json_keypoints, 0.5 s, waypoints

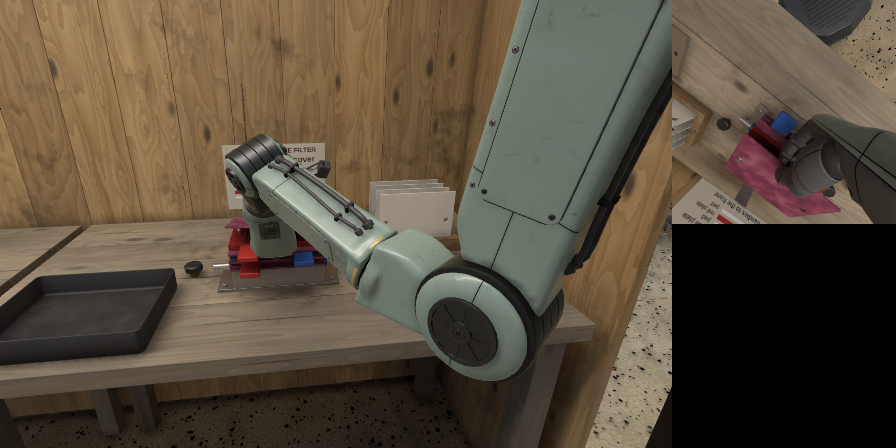R 507 -345 979, 45 -87 -20, -12 17 -98, 0, tips 20 54 146, 26 71 149, 5 71 148, -16 70 144. Base. Camera 158 280 1261, 32 -87 -37, -94 -35 0
{"arm": {"points": [453.1, -240.6, 1002.8, 508.4, -346.6, 988.6, 506.1, -343.3, 969.0], "thumb": [20.1, 53.9, 146.3], "index": [26.4, 71.1, 148.9], "middle": [5.2, 70.7, 148.5], "ring": [-15.7, 69.6, 144.4]}, "base": [0.0, 0.0, 0.000]}

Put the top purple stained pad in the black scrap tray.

{"arm": {"points": [454.7, -233.8, 1021.2, 511.0, -340.3, 1022.4, 508.8, -339.7, 1002.3], "thumb": [24.0, 81.5, 132.0], "index": [26.2, 53.4, 142.0], "middle": [6.0, 64.1, 145.6], "ring": [-15.4, 67.2, 143.5]}}
